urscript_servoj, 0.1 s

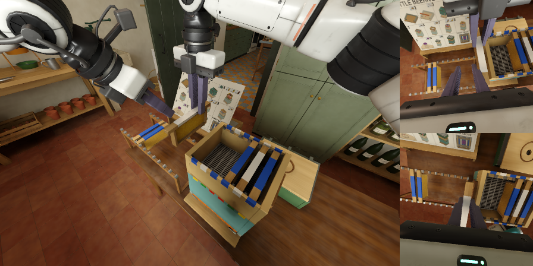R joints 110 2 -91 58 107 -100 -83, 519 6 408, 1 1 -100, -64 -77 -1, 19. L joints 125 50 -103 118 -81 61 31, 479 103 426, 44 -37 -82, -64 -77 0, 31. Torso joints 377. Base. Camera 152 0 649, 72 0 -69, 0 -100 0
servoj([1.9162, 0.0367, -1.5799, 1.0110, 1.8613, -1.7459, -1.4536]) # right
rq_move(217) # right
servoj([2.1795, 0.8671, -1.8046, 2.0673, -1.4207, 1.0601, 0.5438]) # left
rq_move(193) # left
set_torso([0.377])
set_base([0.000, 0.000, 0.0000])

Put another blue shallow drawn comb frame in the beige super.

servoj([1.9321, 0.1638, -1.5500, 1.1688, 1.8764, -1.7753, -1.4028]) # right
rq_move(255) # right
servoj([2.1111, 0.9281, -1.8297, 2.0124, -1.4434, 1.0298, 0.4180]) # left
rq_move(199) # left
